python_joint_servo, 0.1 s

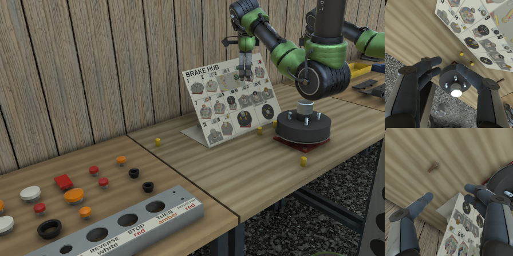R joints -1 -8 117 -24 -76 -143, 457 -260 202, 0 0 -100, -80 60 0, 59, tips 0 -39 145, 12 38 146, -12 37 146. L joints -6 -8 128 27 -90 142, 425 133 267, -1 0 -100, 62 -78 -1, 28, tips 0 23 145, 12 -22 146, -12 -22 147. Torso joints 837. Base. Camera -415 961 618, 74 -52 -43, -59 -81 -5
right.servo_j([-0.009, -0.146, 2.042, -0.413, -1.333, -2.501])
right.gripper.move(0.059)
right.move_thumb(0.000, -0.039, 0.145)
right.move_index(0.012, 0.038, 0.146)
right.move_middle(-0.012, 0.037, 0.146)
left.servo_j([-0.108, -0.134, 2.229, 0.472, -1.571, 2.478])
left.gripper.move(0.028)
left.move_thumb(0.000, 0.023, 0.145)
left.move_index(0.012, -0.022, 0.146)
left.move_middle(-0.012, -0.022, 0.147)
torso.move(0.837)
base.move(0.000, 0.000, 0.000)

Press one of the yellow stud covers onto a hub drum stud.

right.gripper.move(0.060)
right.move_index(0.012, 0.038, 0.147)
right.move_middle(-0.012, 0.038, 0.146)
left.servo_j([0.059, -0.051, 2.122, 0.462, -1.541, 2.466])
left.gripper.move(0.029)
left.move_thumb(0.000, 0.024, 0.145)
left.move_index(0.012, -0.022, 0.147)
left.move_middle(-0.012, -0.023, 0.147)
